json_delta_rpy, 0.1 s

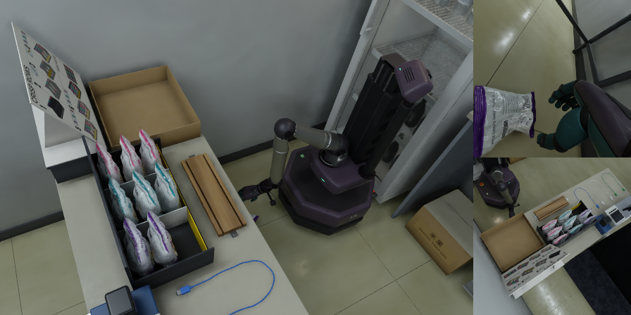R 499 -67 174, 3 -23 -97, 98 -16 7, 57, tips 15 11 125, 22 83 126, 4 83 126, -12 83 122, -28 88 109. Base. Camera 1128 844 1896, -32 -55 -77, -91 41 8

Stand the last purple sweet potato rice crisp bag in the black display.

{"arm": {"position": {"x": 1.3, "y": 2.8, "z": -5.1}, "rotation": {"roll": -1.4, "pitch": -0.3, "yaw": 3.7}, "grip": 0.76, "thumb": {"thumb_x": 0.0, "thumb_y": -4.0, "thumb_z": 0.0}, "index": {"index_x": -0.5, "index_y": 3.6, "index_z": 0.0}, "middle": {"middle_x": 0.0, "middle_y": 3.5, "middle_z": 0.0}, "ring": {"ring_x": 0.0, "ring_y": 3.5, "ring_z": -0.4}, "little": {"little_x": 0.4, "little_y": 4.3, "little_z": -0.2}}}
